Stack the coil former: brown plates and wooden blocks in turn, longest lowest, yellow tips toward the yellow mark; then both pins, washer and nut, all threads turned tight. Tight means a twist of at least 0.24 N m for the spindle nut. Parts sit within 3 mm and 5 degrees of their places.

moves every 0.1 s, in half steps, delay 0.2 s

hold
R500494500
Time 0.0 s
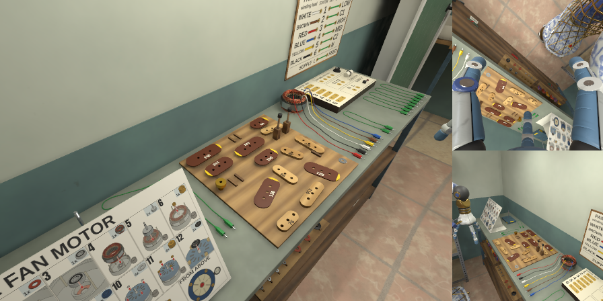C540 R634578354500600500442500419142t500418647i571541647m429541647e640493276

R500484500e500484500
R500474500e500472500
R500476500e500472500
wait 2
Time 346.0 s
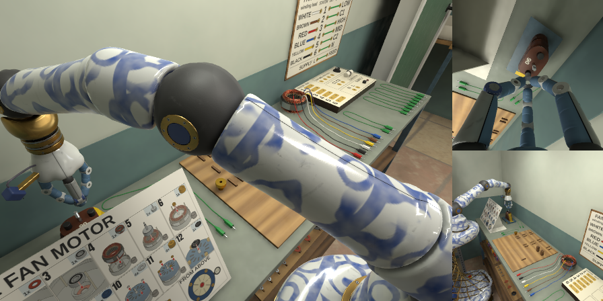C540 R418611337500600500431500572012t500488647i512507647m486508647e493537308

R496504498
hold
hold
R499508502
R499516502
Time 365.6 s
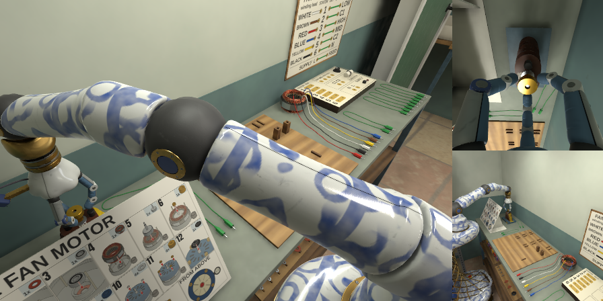C540 R416618337501600499455501589039t500472646i524514646m476514647e491544309

R500498500502390501500
R498500499502390501500
R500500500499392502500
R500498500499392502500
R500498500500390500500
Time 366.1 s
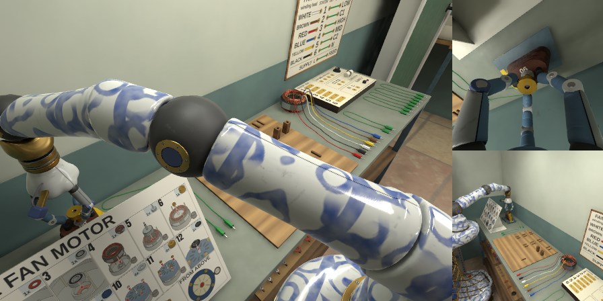C540 R416619337501600500400501497039t500472646i524514646m476514647e492544311

R501500498500390500500
R500500500499392502500
R500498500499392502500
R500500500502390501500
R500500500502390501500
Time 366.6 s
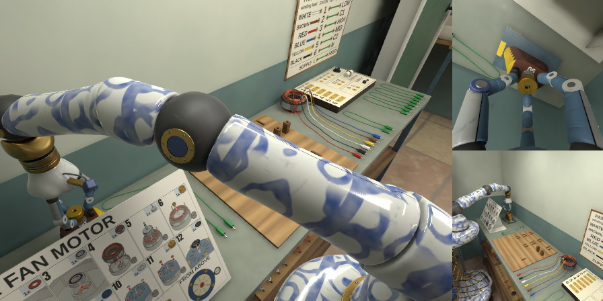C540 R416618337501600499451500413039t500472646i524514646m476514647e493544314

R500500500499392502500
R500500500499392502500
R500500500500390500500
R500500500502398501500
R500500500500410500500
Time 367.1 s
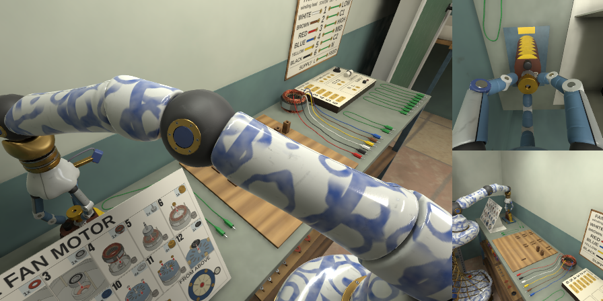C540 R416619337501600500550499414039t500472646i524514646m476514647e494545316

R500498500500428500500
R498498499499450502500
R500500500499472502500
R500500500500490500500
hold
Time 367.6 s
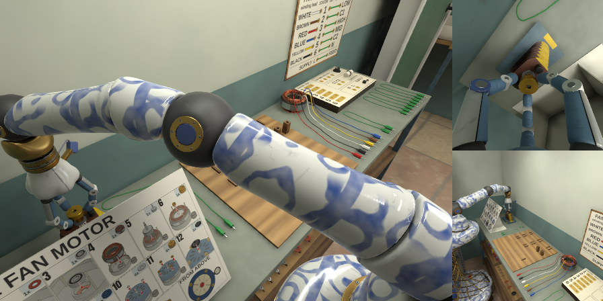C540 R416619337500600499589499455039t500472646i524514646m476514647e494546317

hold
R502500501500500500500
hold
hold
Rt500505500i496498500m505497500
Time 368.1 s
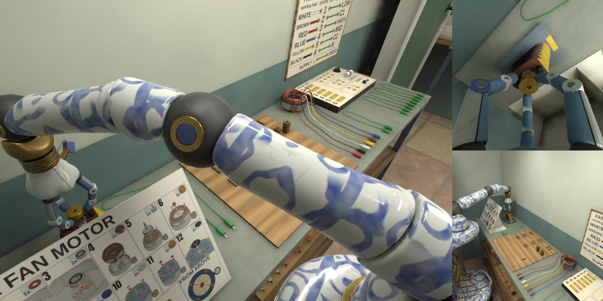C540 R416619337501600500590499457039t500472646i524514646m476514647e494546317

hold
Rt500505500i496498500m505497500
Rt500505500i496498500m505497499
Rt500505500i500500499m501500499
Rt500502499i496498498m505498498
Rt500505497i491495496m510495496
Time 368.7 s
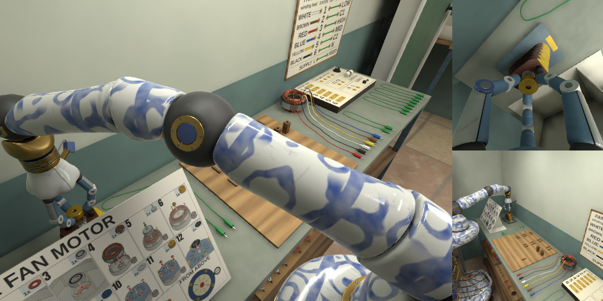C540 R416619337501600500590499457029t500478647i521512646m481511647e494546317

Rt500509495i486492494m514492493
R500498500500502500500
R500498500500506500500
R500498500500522500500i488494495
R500498500500546500500
R500498500500570500500i487495495m512492494
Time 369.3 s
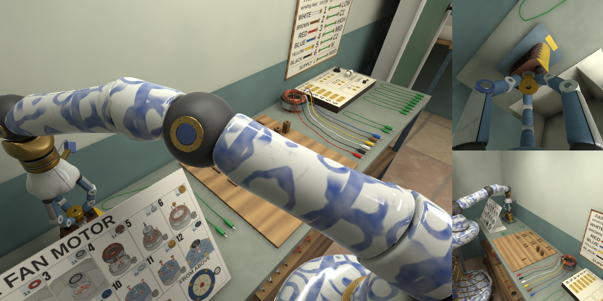C540 R416619337501600500587499450027t500479646i520510646m482511646e494546317

R501498498500592500500t500507497i489496495m510493495
R501498498500606500500i488496495m511492495
R499498497500610500500t500508496i487495494m512492494
R498498499500610500500
R500498500498610499500i486496495
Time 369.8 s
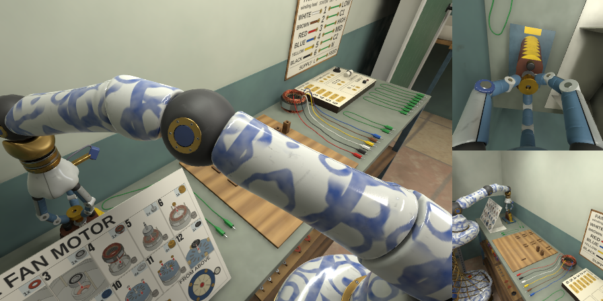C540 R416619337500600500519500402027t500478646i520510646m482510646e494544315

R500496500498610499500t500509497
R498496499501610498500
R499498497501610498500
R499498497500608500500
R500496500500610500500
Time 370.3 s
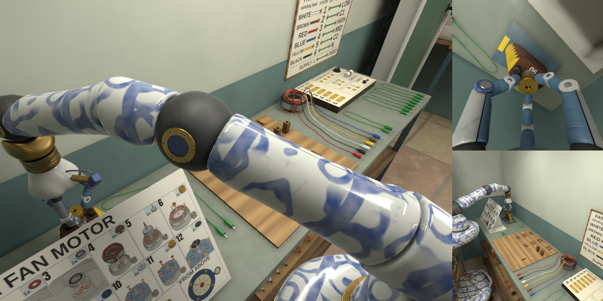C540 R416619337501600500425501434027t500478646i520510646m482510646e492544312

R500496500500610500500
R498498499500610500500
R500498500500610500500
R500498500500610500500
R500498500500610500500
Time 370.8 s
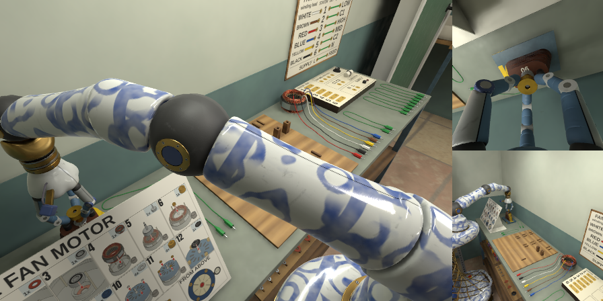C540 R416619337501600500409501541027t500478646i519510646m481509646e492543310

R500498500500610500500
R500498500500608500500
R500498500500608500500
R500498500500610500500
R500496500500610500500
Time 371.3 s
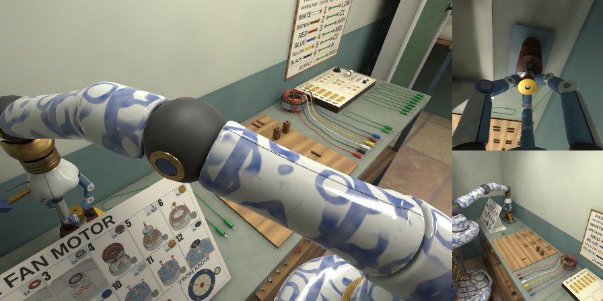C540 R416619337501600500478500598027t500478646i519510646m481510647e491543307

R500496500500610500500
R502498501498610499500
R502498501498610499500
R502498501501610498500
R502498501501610498500
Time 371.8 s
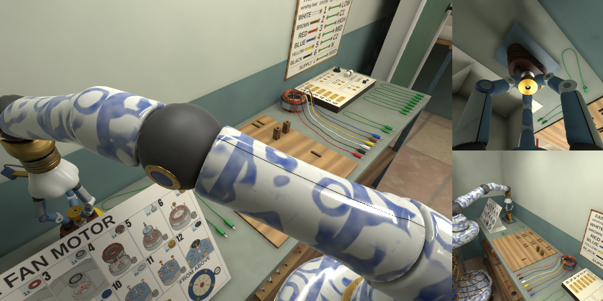C540 R416619337500600499573501568027t500479646i519510646m481510647e490544305

R502498501500602500500
R500498500500590500500i487497495m512492494
R501498498501572498500
R501498498501550498500
R501498498500530500500
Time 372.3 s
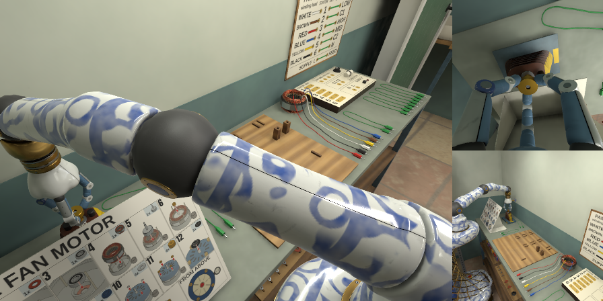C540 R416619337500600500599500487027t500479646i519511646m481510647e489544302

hold
hold
hold
R503496499500496500500t500505498i493498497m506496497
R503496499500490500500t500501500i499500500m501500500
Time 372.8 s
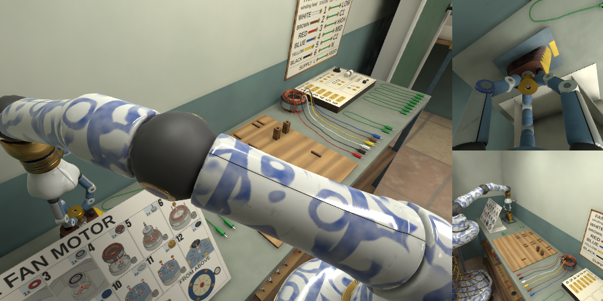C540 R416619337500600500597500474027t500478646i519511646m481510647e489544302

R500498500500474500500t500499500i501501500m499501500
R500498500500452500500t500499500i501501500m499501500
R501498498500426500500t500498500i502501500m499501500
R500498500500408500500t500497500i502501500m498502500
R502500501499400502500i503501500m497502500
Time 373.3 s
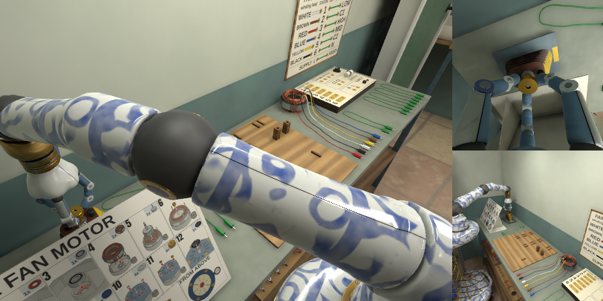C540 R416618337501600500598500519032t500476647i521513647m479511647e489544303

R500500500499396502500i503501499
R500498500502396501500i502501500m498502500
R500500500502398501500t500499500
R500500500499398502500m500501500
R502498501499396502500
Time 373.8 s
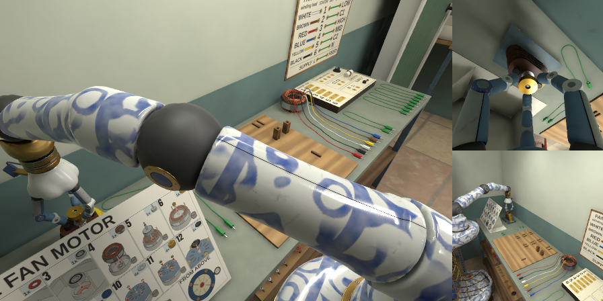C540 R416619337500600500549500587039t500473647i524514647m476513647e490543305

R501498503502396501500
R500500500502398501500
R498500499500398500500
R500498500500398500500
R502500501500396500500
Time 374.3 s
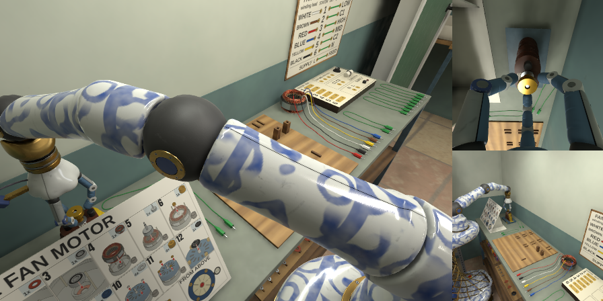C540 R416619337500600500455500589039t500473647i524514647m476514647e491542308

R502500501500396500500
R500500500500398500500
R500500500502398501500
R500498500501396503500
R500498500499396502500
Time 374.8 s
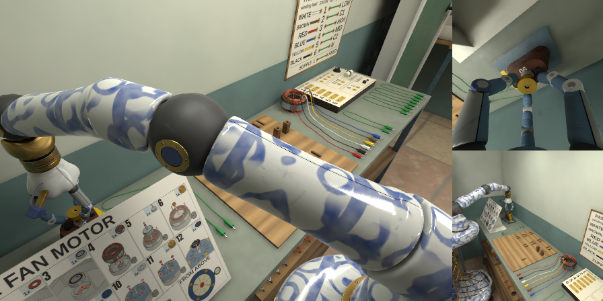C540 R416619337500600500401500513039t500473647i524514647m476514647e492543310

R500500500500398500500
R500500500502398501500
R500498500502398501500
R502498501500398500500
R500500500500396500500
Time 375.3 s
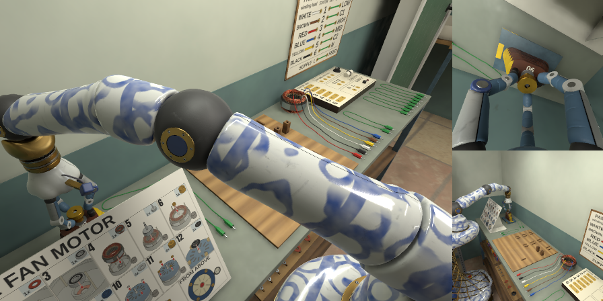C540 R416618337500600500434500425039t500473647i524514647m476514647e493543313

R500500500502396501500
R500500500501398503500
R500498500499398502500
R501500498500396500500
R500500500502398501500
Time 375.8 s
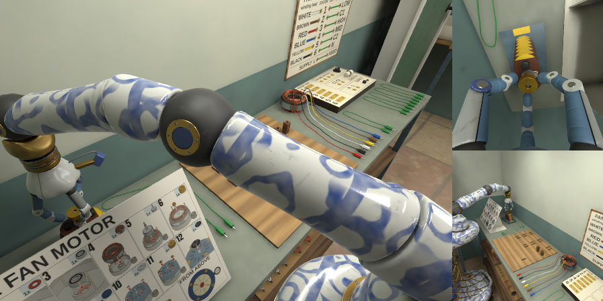C540 R416618337500600499535499406039t500473647i524514647m476514647e494544315

R500500500502408501500
R500498500502420501500
R500498500499440502500
R502500501499460502500
R502500501500480500500
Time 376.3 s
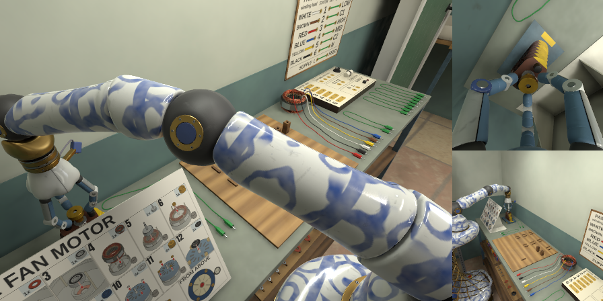C540 R416618337500600499588500453039t500473647i524514647m476514647e494545317

hold
hold
hold
Rt500503500i497499500m503498500
Rt500506500i495498500m505497500
Ri495497500m505497500
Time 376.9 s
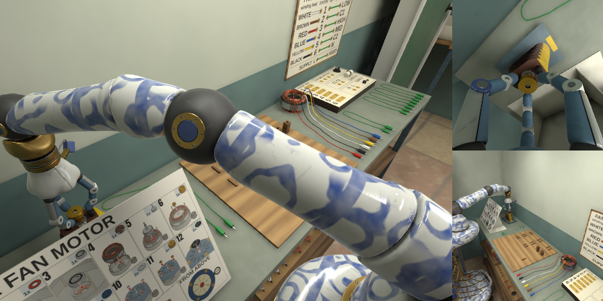C540 R416618337500600499591500458038t500473647i524514647m476513647e494545317

Rt500506500i495497500m506497500
Rt500501500i500499500m503499500
Rt500504498i495497497m506497497
Rt500508496i490494495m510494494
hold
Rm509495496
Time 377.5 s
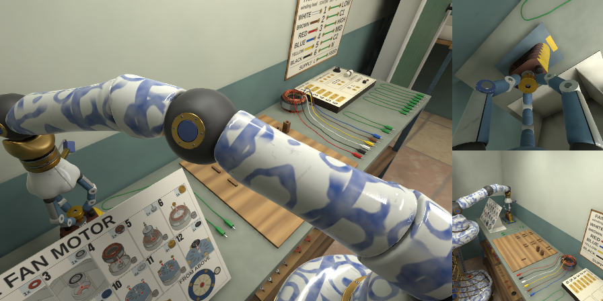C540 R416619337500600499591500458028t500479647i520512646m481511647e494545317

R500498500500504500500
R500498500500512500500
R500498500500534500500m509494496
R500498500500558500500
R500498500500580500500
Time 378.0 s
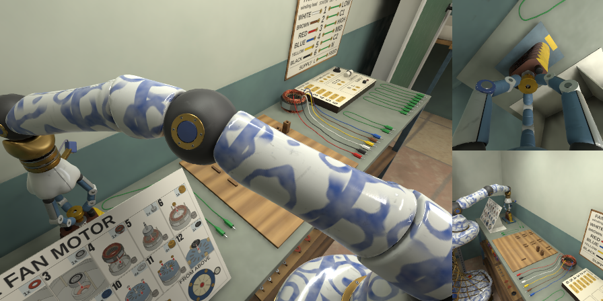C540 R416619337500600500585500447028t500479646i520511646m481511647e494545317

R500498500500594500500
R500498500498600499500t500508497i489495495m510492495
R500498500498602499500i488494495m511492495
R500498500499602497500t500510496i486494494m512491494
R501498498501602498500m511491494
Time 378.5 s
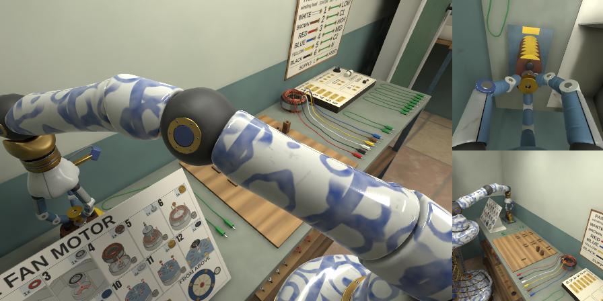C540 R416619337500600499505499400028t500479646i520511646m482511647e494544315

R498498499500602500500
R500498500500602500500
R498498499498602499500
R499498497498602499500
R501498498500604500500
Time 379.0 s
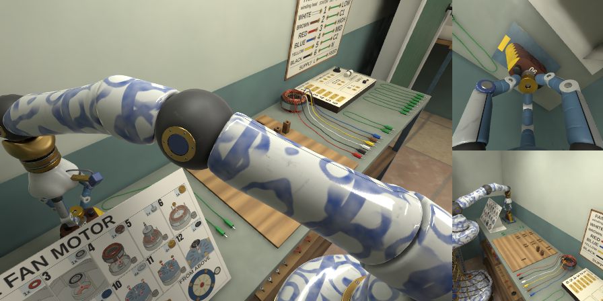C540 R416619337500600500427500431027t500479647i520511646m482511646e493543312

R501498498500604500500
R501498498498602499500i489493495
R500498500498602499500
R500498500500602500500
R499498497500602500500
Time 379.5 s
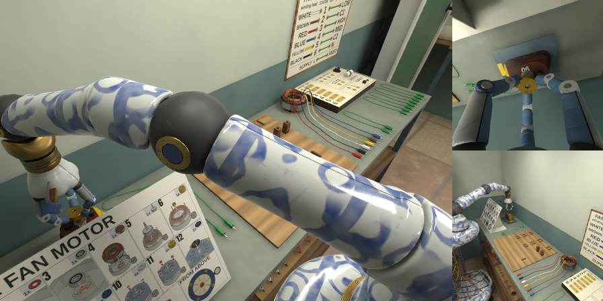C540 R416619337500600499402500522027t500479647i519512646m481510646e492543310

R499498497498602499500
R500498500498602499500
R501498498500602500500i490492494
R501498498501602498500
R500498500501602498500
